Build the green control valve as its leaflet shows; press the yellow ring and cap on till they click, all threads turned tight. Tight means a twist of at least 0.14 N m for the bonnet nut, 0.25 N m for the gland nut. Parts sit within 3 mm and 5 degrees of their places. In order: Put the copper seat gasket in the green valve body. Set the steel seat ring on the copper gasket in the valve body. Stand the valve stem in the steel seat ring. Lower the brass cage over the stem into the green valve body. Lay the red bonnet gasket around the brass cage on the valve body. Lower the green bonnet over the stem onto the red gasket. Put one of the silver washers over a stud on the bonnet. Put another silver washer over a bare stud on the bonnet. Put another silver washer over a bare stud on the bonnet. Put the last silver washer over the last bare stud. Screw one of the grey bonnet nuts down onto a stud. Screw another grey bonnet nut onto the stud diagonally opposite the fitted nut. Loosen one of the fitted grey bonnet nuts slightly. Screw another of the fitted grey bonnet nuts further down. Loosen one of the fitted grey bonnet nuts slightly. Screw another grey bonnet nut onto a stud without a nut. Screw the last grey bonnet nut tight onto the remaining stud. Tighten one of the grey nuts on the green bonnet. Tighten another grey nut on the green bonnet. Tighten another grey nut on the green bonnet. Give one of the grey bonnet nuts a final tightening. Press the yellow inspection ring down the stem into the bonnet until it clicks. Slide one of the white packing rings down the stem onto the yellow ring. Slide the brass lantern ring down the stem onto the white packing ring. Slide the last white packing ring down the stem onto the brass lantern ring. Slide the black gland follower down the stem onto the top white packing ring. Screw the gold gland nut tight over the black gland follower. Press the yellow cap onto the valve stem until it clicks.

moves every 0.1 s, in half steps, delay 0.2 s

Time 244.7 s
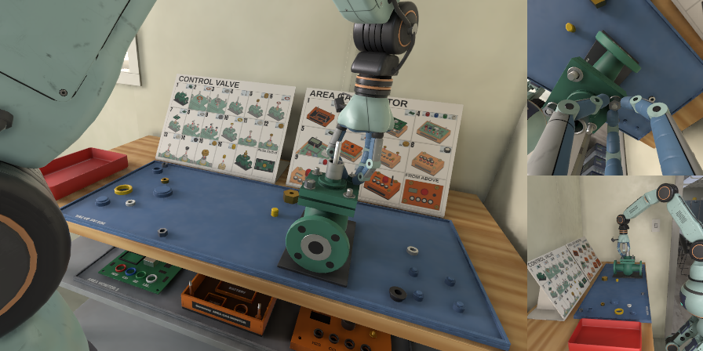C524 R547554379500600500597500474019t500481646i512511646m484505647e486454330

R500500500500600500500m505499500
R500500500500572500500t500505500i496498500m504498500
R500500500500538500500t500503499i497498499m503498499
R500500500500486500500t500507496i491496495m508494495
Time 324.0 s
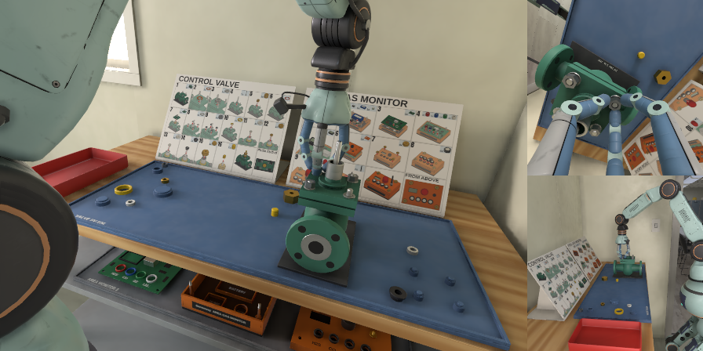C524 R531553385500600500525500597017t500484647i515509647m486508647e478451329

R500500500500566500500t500510495i488493493m510494494
R500500500500590500500t500508496i491495495m507495496
R500498500500602500500i491495495m507495496
R501498502500600500500t500509496i490494495m509495496
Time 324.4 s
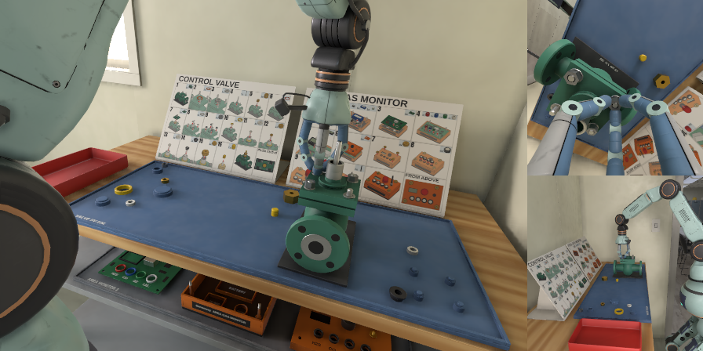C524 R531553385500600500532500595012t500485646i513507646m489507645e478451329

R501498502500588500500t500507497i492495496m507496496
R501498502500558500500t500503499i497499499m503499499
Rt500499500i501501500m499501500
R501500502500484500500t500497500i503502500m497502500
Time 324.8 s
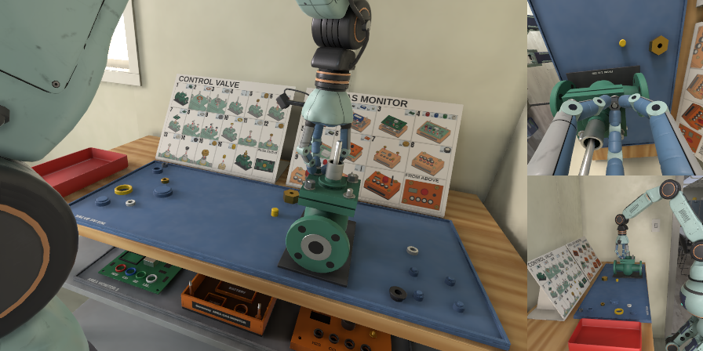C524 R531553385500600500587500549013t500485647i513507646m488507646e478451329

R500500500500454500500t500495500i505503500m496503500
R500500500500424500500t500494499i506503500m494504500
R500500500502404499500t500505500i497498501m502498501
R500500500502398499500t500505500i497498501m503498501
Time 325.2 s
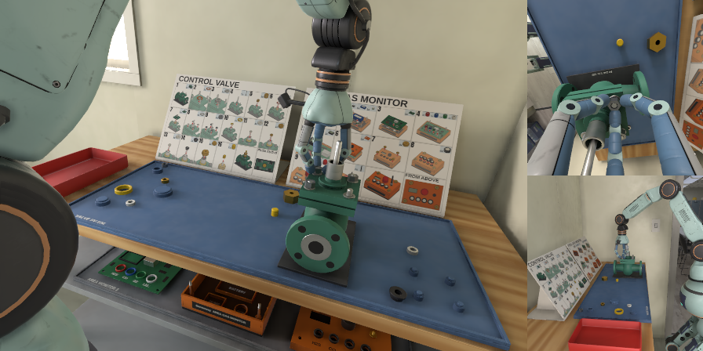C524 R531553385500600500584500554019t500481647i515509646m486508646e479451329

R500500500500400500500t500505500i496498500
R500500500500428500500t500502499i497498499
R500500500500458500500t500505497i493496496m505497497
R500500500500482500500t500509496i489494494m510494494
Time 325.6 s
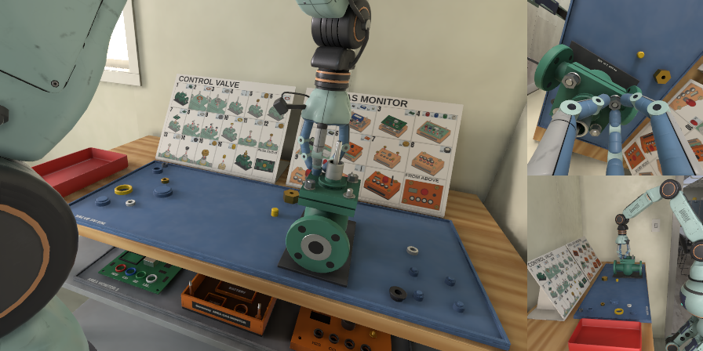C524 R531553385500600500525500597017t500483647i515509647m486508647e478451329

Ri490494495m508495495
Rt500507497m507496496
hold
R500500500500506500500i492494495
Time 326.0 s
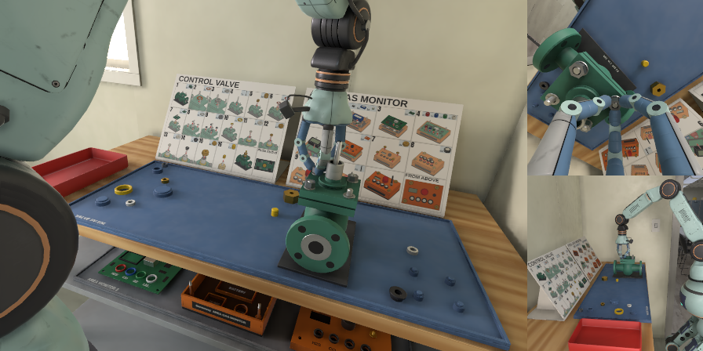C524 R531553385500600500506500600013t500485646i513508646m488506645e478451329

R500500500500536500500
R500498500500570500500
R500498500498592501500
R500500500498600501500t500509496i489494494m509495495
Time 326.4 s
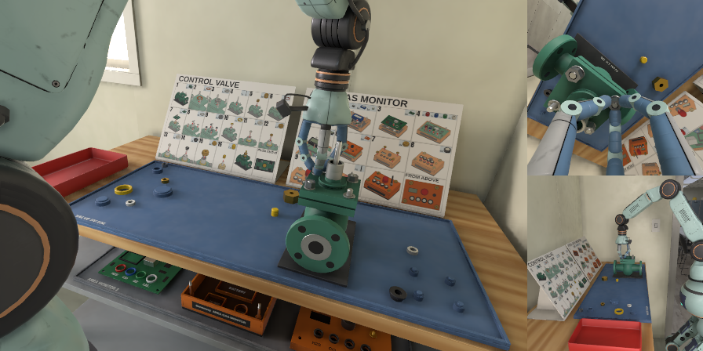C524 R531553385500600500525500597013t500485646i513507646m489507645e478451329

R500500500500598500500i488493493m510494494
R500498500500588500500t500508496i491494495m508495495
R501498502500558500500t500503499i497498499m503498499
Rt500499500i501500500m499501500
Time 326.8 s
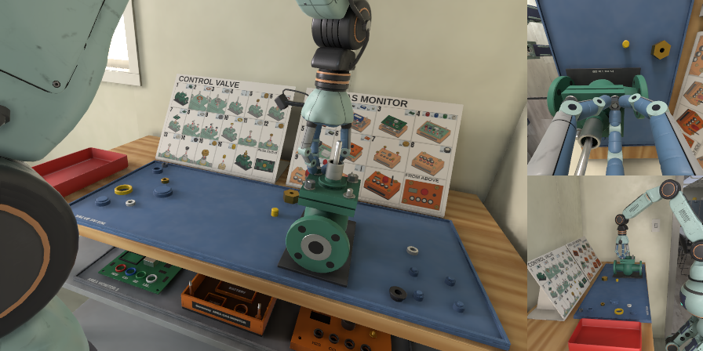C524 R531553385500600500583500556012t500485646i513507646m489507645e478451329

R501500502500484500500t500497500i503502500m497502500
R500500500500454500500t500495500i505503500m496503500
R500500500502426499500t500494499i506503500m494504500
R500500500502406499500t500504500i497498501m502499501
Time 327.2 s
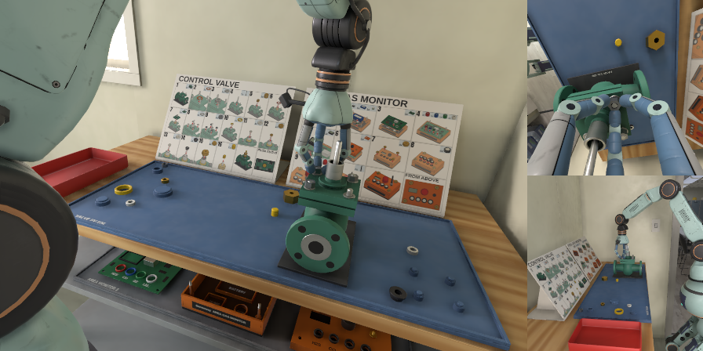C524 R531553385500600500587500550017t500482646i514508646m486508646e479451329

R500500500500396500500t500504500i497498500m502499501
R500500500500400500500i496498500
R500500500500428500500t500499500i498499500m504497500
R500500500500466500500t500502499i496498498m503498498
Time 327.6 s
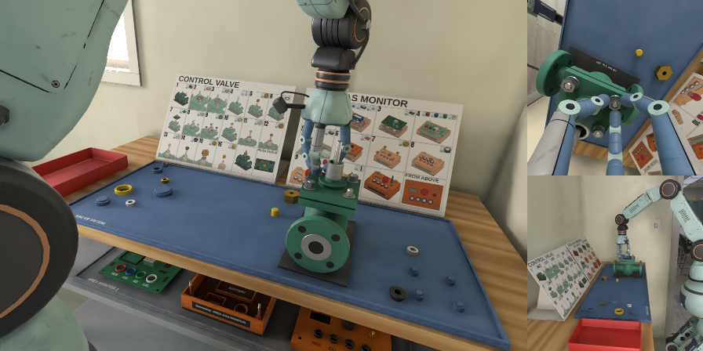C524 R531553385500600500533500594018t500483647i515509647m485509647e478451329

R500500500500518500500t500507498i491495496m508496496
R500500500500564500500t500511496i487492493m511494493
R500500500500592500500t500506497i491495495m507496496
R500500500500602500500t500507496i490495494m508495495
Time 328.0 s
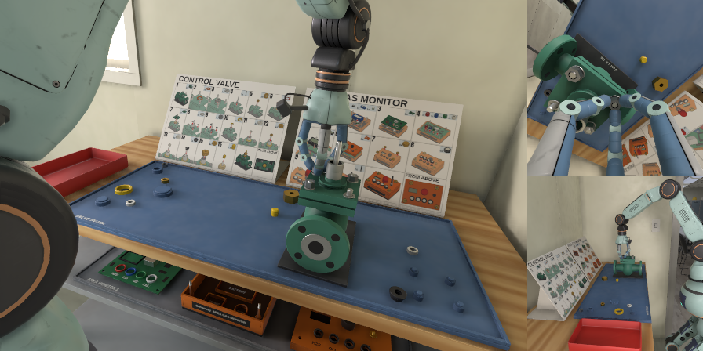C524 R531553385500600500525500597013t500485646i513507646m489507645e478451329

R500500500500598500500t500508496i489494494m509494495
R500498500498588501500t500507497i491495495m508496496
R500498500498558501500t500502499i497498499m503499499
Rt500499500i501500500m499501500
